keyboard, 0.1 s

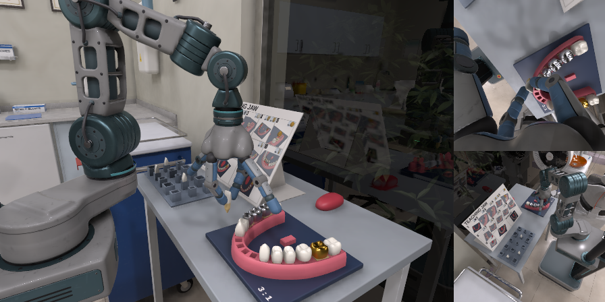R 2 267 538, 0 100 1, 71 1 -70, 160, tips 0 -126 136, 14 0 159, 0 125 137, -14 0 159. Base. Camera 383, 0 30 96, 100 0 0

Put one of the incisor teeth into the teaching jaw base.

> d11 r1 s22 q2
